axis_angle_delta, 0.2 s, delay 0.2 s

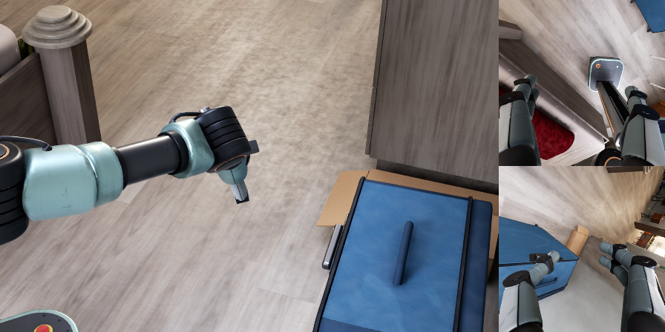R 496 -337 987, 35 61 -71, 7 74 67, 59, tips 0 -43 146, 12 34 147, -12 34 147. L 314 325 1155, 0 0 -100, 0 -100 0, 126, tips 0 75 145, 12 -74 147, -12 -74 147. Camera 128 -1213 1706, 33 73 -60, 91 -41 0

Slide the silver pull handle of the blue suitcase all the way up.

right position: 2.8 0.7 -4.9; rotation: 0.67 -0.61 -0.43 19.1; gripper: 4.0; thumb: 0.0 1.1 -0.1; index: 0.0 -0.7 -0.1; middle: 0.0 -0.7 -0.1
left position: 0.0 0.0 0.0
